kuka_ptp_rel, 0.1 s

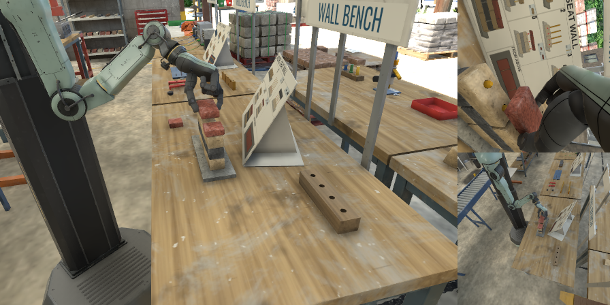R joints -55 0 128 -29 -86 -20, 434 299 1038, 46 -35 -81, 59 80 -1, 33, tips 20 20 149, 20 90 150, 8 54 76, -13 52 67. Torso joints 752. Base. Camera 1064 -307 1359, -59 65 -49, 75 66 -4

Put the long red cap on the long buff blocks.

PTP_REL {A1 -0.08, A2 -0.17, A3 -0.33, A4 -0.07, A5 0.41, A6 0.31}
GRIP(17.3)
